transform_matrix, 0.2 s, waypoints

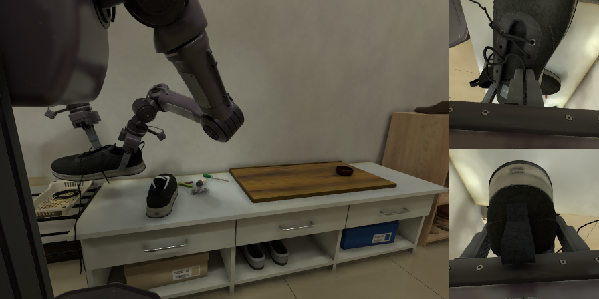R 490 -75 567, 24 41 -88, -97 1 -26, 81. L 504 14 622, -11 -32 -94, 99 0 -12, 3. Base. Camera -331 -235 808, 93 -25 -25, -25 -97 2
right matrix: 0.102 -0.966 0.237 0.490 -0.910 0.005 0.414 -0.075 -0.401 -0.258 -0.879 0.567; gripper: 0.081
left matrix: -0.034 0.993 -0.113 0.504 0.949 -0.004 -0.316 0.014 -0.314 -0.118 -0.942 0.622; gripper: 0.003
base: 0.000 0.000 0.000

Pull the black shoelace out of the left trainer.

right matrix: 0.111 -0.965 0.237 0.489 -0.903 0.002 0.430 -0.074 -0.415 -0.262 -0.871 0.569; gripper: 0.071
left matrix: -0.037 0.993 -0.109 0.505 0.949 0.000 -0.316 0.014 -0.314 -0.115 -0.942 0.621; gripper: 0.004
